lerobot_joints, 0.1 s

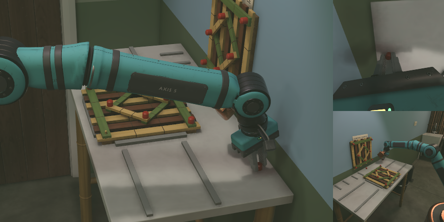R joints 31 37 64 8 64 -119, 935 -485 20, 27 -2 -96, -96 8 -27, 17. Camera 56 -1249 853, 52 68 -52, 81 -58 4
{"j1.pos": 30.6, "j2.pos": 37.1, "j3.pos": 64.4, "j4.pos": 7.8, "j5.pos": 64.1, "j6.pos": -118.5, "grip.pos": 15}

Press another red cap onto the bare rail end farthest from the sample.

{"j1.pos": 30.8, "j2.pos": 36.0, "j3.pos": 63.7, "j4.pos": 7.8, "j5.pos": 65.8, "j6.pos": -118.5, "grip.pos": 0}
